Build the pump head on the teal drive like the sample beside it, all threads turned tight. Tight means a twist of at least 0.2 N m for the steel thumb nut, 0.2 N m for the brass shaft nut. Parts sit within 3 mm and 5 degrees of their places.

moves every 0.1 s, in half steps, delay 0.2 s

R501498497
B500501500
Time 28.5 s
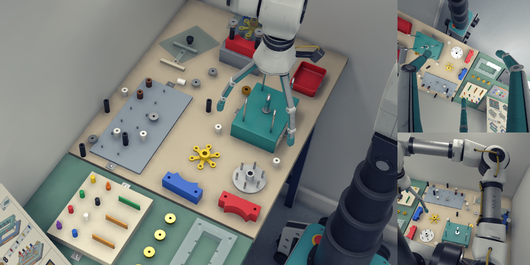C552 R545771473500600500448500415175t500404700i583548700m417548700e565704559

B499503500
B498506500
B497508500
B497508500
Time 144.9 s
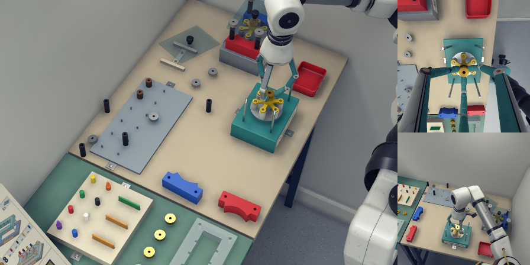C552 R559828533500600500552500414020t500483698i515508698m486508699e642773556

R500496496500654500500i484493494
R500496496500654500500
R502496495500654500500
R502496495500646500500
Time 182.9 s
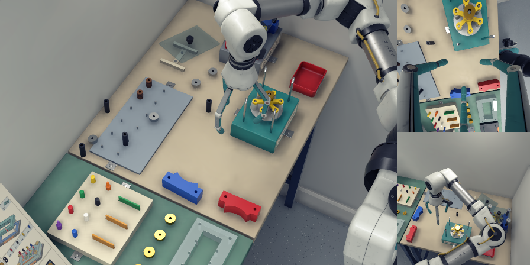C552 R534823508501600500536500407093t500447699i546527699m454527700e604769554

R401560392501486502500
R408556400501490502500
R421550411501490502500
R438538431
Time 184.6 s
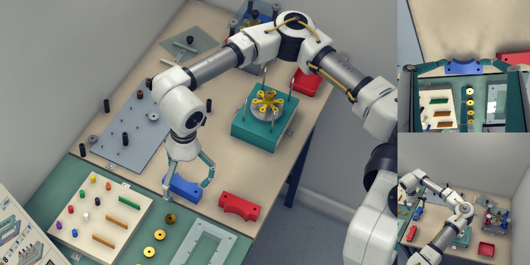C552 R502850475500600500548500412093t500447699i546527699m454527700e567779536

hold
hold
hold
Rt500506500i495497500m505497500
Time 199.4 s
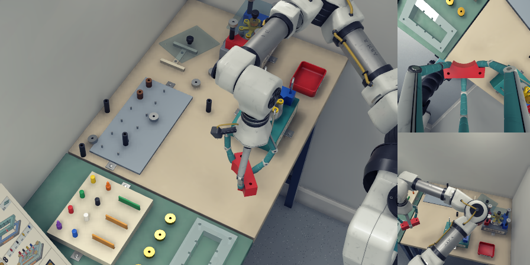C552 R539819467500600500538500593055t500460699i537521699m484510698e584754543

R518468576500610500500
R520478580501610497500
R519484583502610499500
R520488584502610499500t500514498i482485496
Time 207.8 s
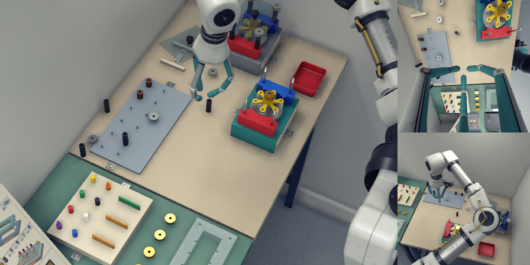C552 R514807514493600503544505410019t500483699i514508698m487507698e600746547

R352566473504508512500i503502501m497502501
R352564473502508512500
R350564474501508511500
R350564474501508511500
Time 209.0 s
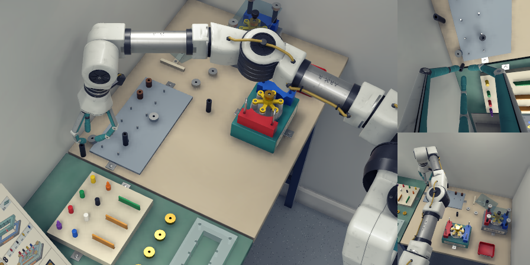C552 R441838503482598506531512406026t500481700i517510700m483509700e545767508

hold
hold
hold
hold
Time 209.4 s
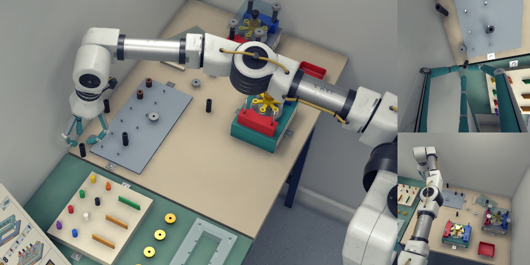C552 R437840503481598507530513406026t500481700i517510700m483509700e541770501

hold
hold
hold
R504498495
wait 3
R500508500
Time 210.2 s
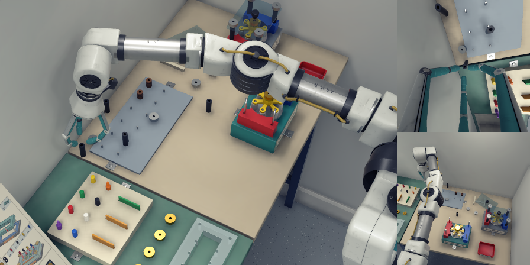C552 R437840502481598507530513406026t500481700i517510700m483509700e541770501

R498520501
R498532501
R499536498
R501532497
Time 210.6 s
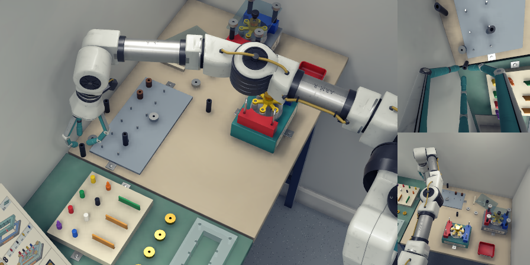C552 R437842503481598507530513406026t500481700i517510700m483509700e541771501

R503526496
R504522498
R504518498
R504512498
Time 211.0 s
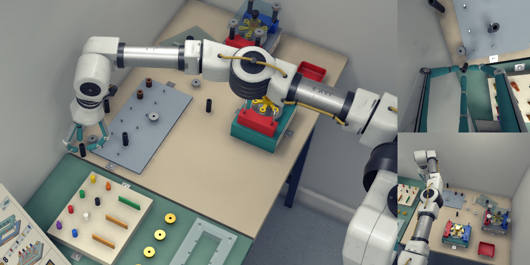C552 R437848503481598507530513406026t500481700i517510700m483509700e541774501

hold
hold
hold
Rt500503500i497498500m503498500
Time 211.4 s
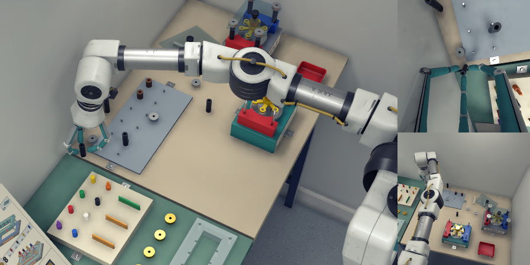C552 R437850503481598507530513406026t500481700i517510700m483509700e541775501

Rt500505500i495497500m505497500
Rt500505500i495497500m505497500
Rt500502499i497498499m503498499
Rt500507498i491495497m509495497
Rt500503500i496498499m504498499
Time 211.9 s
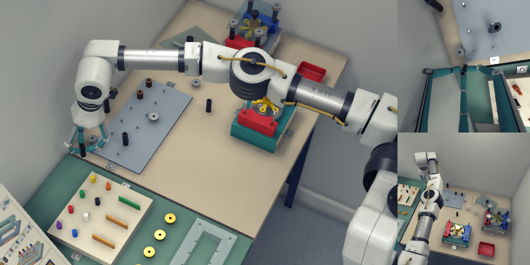C552 R437850503481598507530513406015t500486699i512507700m488507700e541775501

Rt500508498i490495497m510494497
Rt500512495i484491493m517490493
R503496496t500511496i486492494m515491494
R503480496t500506498i490495496m511494496
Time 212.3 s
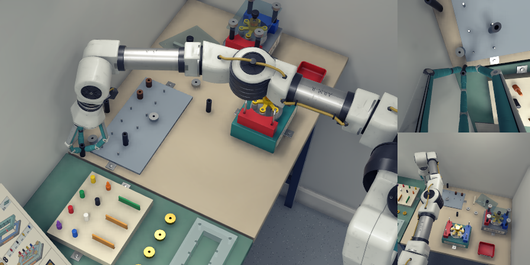C552 R437850503481598507530513406010t500488699i510505699m490506699e541775501

R506460499
R523434501
R549418508i491496497m510494496
R587420515499500498500
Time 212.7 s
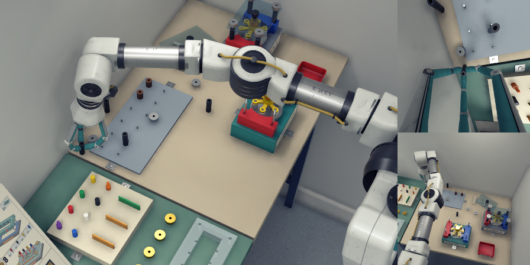C552 R437847503481598507530513406010t500489698i510505699m490506699e541774501

R620430522498500496500t500505498e585434618
R641444527496500493500i491496497m509494496e602442620
R653450527
R656454528497498490500t500507498i489495496m512493495
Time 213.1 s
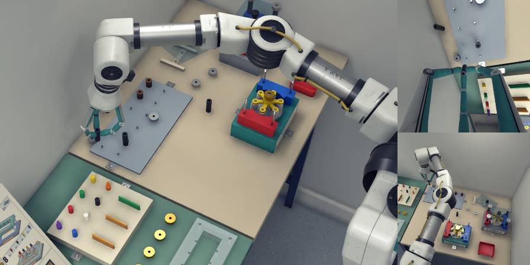C552 R451835506481598507530513406010t500488698i510505699m490506699e551764516

R655454526497498490500t500509497i487494495m515492494
R655456526497498490500t500510497i486494494m516491493
R655456526497498490500m515491493
R653456527497500490500t500509497m514491494
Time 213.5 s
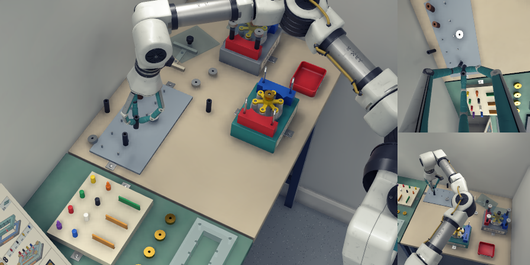C552 R476827511485599506531510406009t500489698i509505699m490506699e569755533

R653456527497500490500
R653456527e628490552
R653456527496498493500e633490545
R653456527496498493500m516492493e632500539
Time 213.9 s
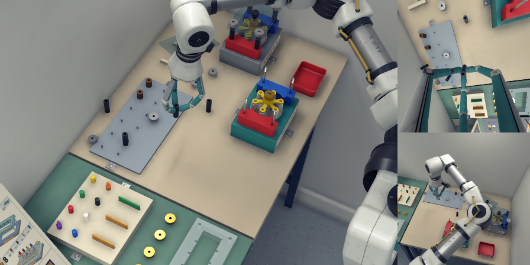C552 R501821516488599504532508406009t500489698i509505699m490505699e589752545

R651458528498498492500e631508532
R640460525498500492500e621510524
R625464522
R599470515499500494500
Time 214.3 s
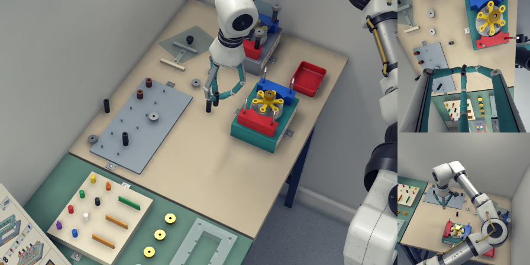C552 R526814520491600503533506406009t500489698i509505699m490506699e611751551

R571480510i485494495m516490493
R540486503
Rm516491493
Ri486494494m515492493
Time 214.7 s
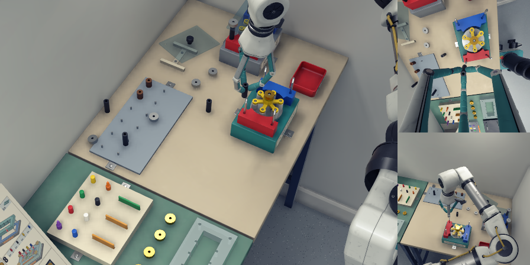C552 R541810523493600502533504406009t500489698i509505699m490506699e627753554

Ri487495495m515492494
Rt500508498m514492494
hold
R501498497i488495495
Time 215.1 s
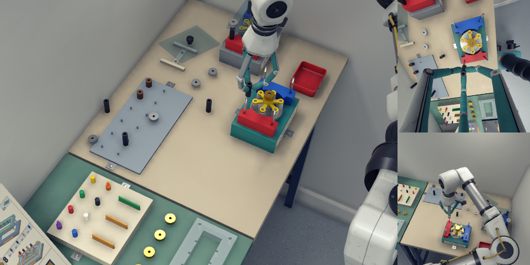C552 R543809523494600502533504406009t500489698i509505699m490506699e629753554

Rt500507498i489496496m513493495
R499498498t500506498i491497497m511494496
Rt500504498i492498497m510495496
R499498498t500504499i493498498m509496497
Rt500503499i494498498m508496497
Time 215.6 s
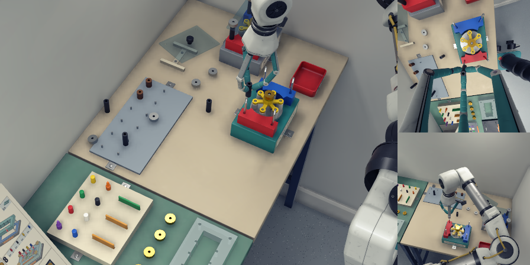C552 R543809524494600502533504406010t500489699i509506699m490506699e629753554

Rt500507498i489496496m513493495
hold
hold
R501504497502500504500t500506498i490497496m511494495
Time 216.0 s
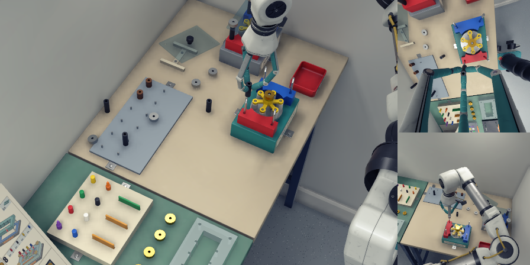C552 R543809524494600502533504406010t500488699i510506699m490506699e628753554

R501512497501500506500t500505499i491497497m510494496
R501518497m510495496
R501518497m512494495
R501518497i492497497m510495496
R501516497t500503499i494498498m508496497
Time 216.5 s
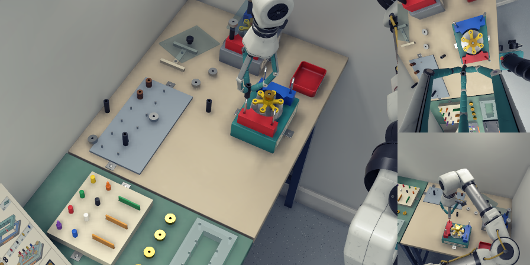C552 R543811524492600503533505406010t500488699i509506699m490506699e630754554

Rt500502499i496499499m507497498
R500504496t500501499m506497498
R500500496i496499499
Rt500504499i493498498m509495497
